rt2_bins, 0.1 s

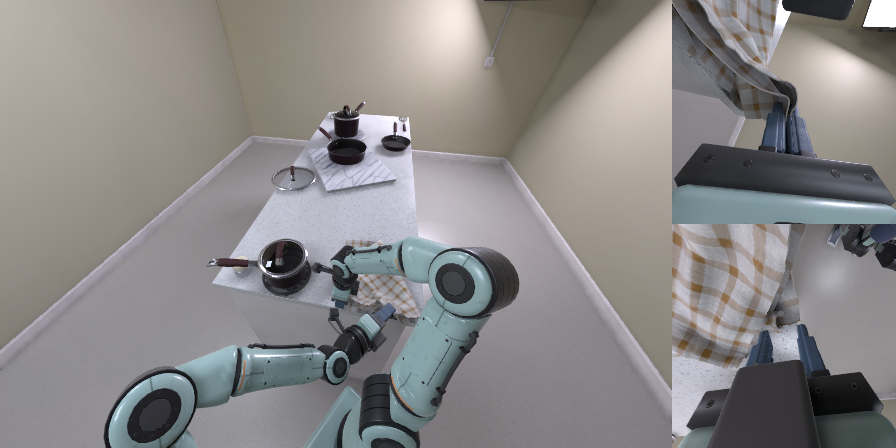R 237 -341 937, 9 -2 -100, -47 88 -6, 34. L 89 -372 1012, -10 -96 -26, -12 -24 96, 7. Camera 10 -61 1623, 48 -54 -69, -75 -67 0

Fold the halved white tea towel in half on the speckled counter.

0 125 126 135 128 128 128 132 128 128 128 128 128 128 240
